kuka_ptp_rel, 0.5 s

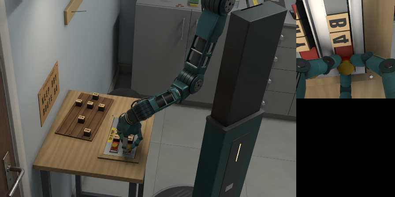R joints -97 11 81 -40 -91 -92, 108 367 35, 0 0 -100, -99 -13 0, 19, tips 0 -16 150, 15 9 151, -17 10 152. Torso joints 837. Base. Camera -946 1174 1239, 62 -53 -58, -61 -79 7

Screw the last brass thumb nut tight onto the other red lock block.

PTP_REL {A1 -0.09, A2 -0.13, A3 0.60, A4 -0.13, A5 -0.55, A6 0.00}
GRIP(20.7)
SET_thumb({thumb_x 0.0, thumb_y -18.0, thumb_z 9.4})
SET_index({index_x 24.0, index_y 13.4, index_z 14.2})
SET_middle({middle_x -28.2, middle_y 14.7, middle_z 17.2})
